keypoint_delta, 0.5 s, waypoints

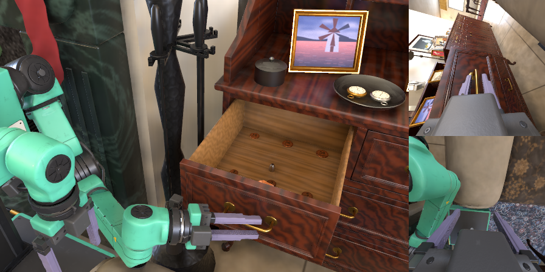R -223 541 360, 0 100 0, -42 0 -91, 80. L 102 571 452, 97 19 13, -14 94 -31, 24. Camera 648, 0 60 80, 100 0 0

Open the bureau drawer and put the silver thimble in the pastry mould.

R500500500500500500500500500 L523448484498510476503495490
